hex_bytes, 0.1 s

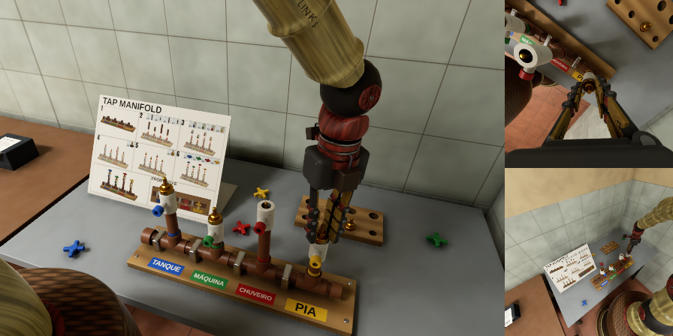R 137 438 434, 0 100 0, 94 1 34, 27. Base. Camera 638, 1 57 82, 100 -2 0

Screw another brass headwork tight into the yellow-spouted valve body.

7FC7F27FF800800800AE5800800800
